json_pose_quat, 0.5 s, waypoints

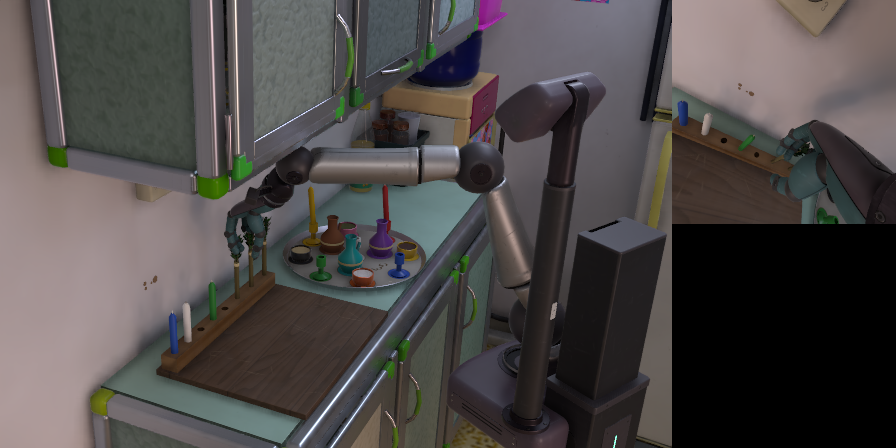R 491 428 204, 0 0 -100, 94 35 -1, 28, tips 15 25 124, 24 68 126, 7 68 126, -10 40 66, -21 39 60. Base. Camera -867 1236 976, 72 -55 -41, -60 -80 3
{"arm": {"position": [0.491, 0.428, 0.204], "rotation": [0.001, -0.572, -0.820, 0.003], "gripper": 0.028, "thumb": [0.015, 0.025, 0.124], "index": [0.024, 0.068, 0.126], "middle": [0.007, 0.068, 0.126], "ring": [-0.010, 0.040, 0.066], "little": [-0.021, 0.039, 0.060]}, "base": [0.000, 0.000, 0.000]}

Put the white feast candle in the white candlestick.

{"arm": {"position": [0.472, 0.580, 0.147], "rotation": [0.001, -0.537, -0.844, -0.001], "thumb": [0.015, 0.025, 0.125], "index": [0.024, 0.069, 0.126]}}
